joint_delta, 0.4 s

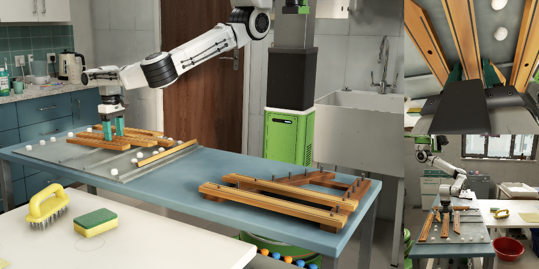R joints 19 68 94 81 -69 -86 -12, 549 -447 38, 0 5 -100, -100 -1 0, 51. Torso joints 501. Base. Camera 1677 675 470, -81 -52 -27, -54 84 0

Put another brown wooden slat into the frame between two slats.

R501499499499500500500481
